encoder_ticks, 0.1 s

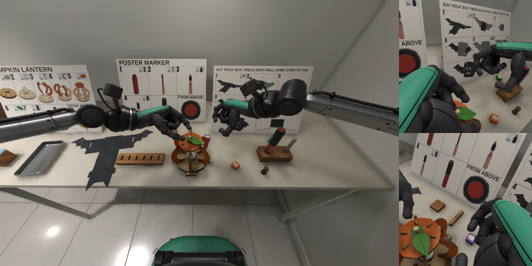R joints 87 63 -83 124 75 -44 57, 460 -58 168, -15 49 -86, 95 30 1, 21, tips 17 22 107, 17 72 108, 6 44 75, -10 40 66, -21 39 60. L joints 100 72 -103 127 113 -20 33, 417 46 193, -27 -77 -58, -94 34 -1, 18, tips 15 -24 125, 16 -70 126, 6 -43 74, -10 -40 66, -21 -39 60. Torso joints 236. Base. Head 0 40. Camera 142 0 486, 68 0 -74, 0 -100 0
3042,2765,1099,3455,2903,1546,2702,21,17,22,107,17,72,108,6,44,75,-10,40,66,-21,39,60,3180,2864,872,3490,3337,1817,2421,18,15,-24,125,16,-70,126,6,-43,74,-10,-40,66,-21,-39,60,236,0,0,2048,2048,2500

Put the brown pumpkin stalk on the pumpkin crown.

3014,2787,1112,3398,3080,1591,2504,21,17,22,107,17,72,108,6,44,74,-10,40,66,-21,39,59,3259,2819,791,3534,3029,1861,2767,18,15,-24,125,15,-70,126,7,-43,75,-10,-40,66,-21,-39,60,236,0,0,2048,2049,2499
